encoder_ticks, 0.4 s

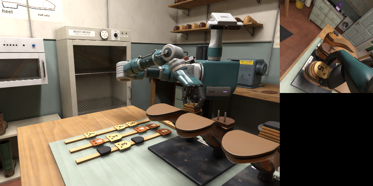R joints 95 83 -71 130 96 -71 15, 411 -208 1003, 2 1 -100, 81 58 2, 46, tips 15 15 125, 24 76 126, 6 76 125, -10 43 56, -22 42 51. Torso joints 584. Base. Camera 1098 -396 1208, -97 -3 -23, -3 100 1
3125,2989,1242,3531,3145,1243,2213,46,15,15,125,24,76,126,6,76,125,-10,43,56,-22,42,51,584,0,0,2048

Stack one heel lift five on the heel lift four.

3124,2989,1242,3532,3145,1244,2213,52,15,12,125,24,80,126,6,80,125,-10,43,57,-21,42,51,584,0,0,2048
